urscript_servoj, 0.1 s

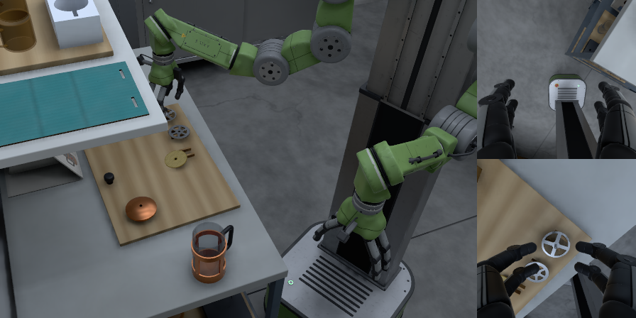R joints 60 -5 48 65 128 137 -128, 295 -569 919, 1 0 -100, -96 -27 -1, 56, tips 18 -36 136, 18 36 135, -18 36 136, -18 -36 136. L joints -8 -34 83 63 123 145 -140, 435 144 987, 1 -2 -100, -2 -100 1, 126, tips 18 74 147, 18 -74 147, -18 -74 147, -18 74 147. Torso joints 792. Base. Camera 1134 373 1901, -57 -44 -69, -65 76 4
servoj([1.0524, -0.0940, 0.8352, 1.1420, 2.2426, 2.3940, -2.2298]) # right
rq_move(143) # right
set_thumb([0.018, -0.036, 0.136]) # right
set_index([0.018, 0.036, 0.135]) # right
set_middle([-0.018, 0.036, 0.136]) # right
set_ring([-0.018, -0.036, 0.136]) # right
servoj([-0.1386, -0.5910, 1.4515, 1.0969, 2.1532, 2.5243, -2.4453]) # left
rq_move(0) # left
set_thumb([0.018, 0.074, 0.147]) # left
set_index([0.018, -0.074, 0.147]) # left
set_middle([-0.018, -0.074, 0.147]) # left
set_ring([-0.018, 0.074, 0.147]) # left
set_torso([0.792])
set_base([0.000, 0.000, 0.0000])

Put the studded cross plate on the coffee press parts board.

servoj([1.0491, -0.0865, 0.8179, 1.1403, 2.2497, 2.3778, -2.2122]) # right
rq_move(141) # right
set_index([0.018, 0.037, 0.136]) # right
set_middle([-0.018, 0.036, 0.137]) # right
set_ring([-0.018, -0.037, 0.136]) # right
set_base([0.000, 0.000, 0.0002])
